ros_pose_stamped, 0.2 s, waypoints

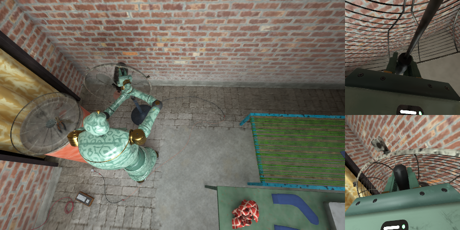R 672 -44 1289, 90 36 24, 43 -83 -35, 26. L 671 -29 1253, 70 3 72, -42 83 37, 26. Base. Camera -260 -539 2359, 40 3 -91, -1 -100 -4
right_pose: {position: {x: 0.6716, y: -0.0437, z: 1.2893}, orientation: {x: -0.617, y: -0.005, z: -0.732, w: 0.288}}
right_gripper: {position: 0.0262}
left_pose: {position: {x: 0.6713, y: -0.0291, z: 1.2533}, orientation: {x: 0.096, y: 0.363, z: 0.278, w: 0.884}}
left_gripper: {position: 0.0264}
base: {forward: 0.0000, left: 0.0000, turn_left: 0.000}

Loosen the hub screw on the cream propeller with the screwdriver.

right_pose: {position: {x: 0.6686, y: -0.0401, z: 1.2879}, orientation: {x: -0.599, y: -0.063, z: -0.726, w: 0.331}}
right_gripper: {position: 0.0004}
left_pose: {position: {x: 0.6719, y: -0.0297, z: 1.2573}, orientation: {x: 0.063, y: 0.343, z: 0.340, w: 0.873}}
left_gripper: {position: 0.0000}
base: {forward: -0.0001, left: -0.0001, turn_left: 0.000}
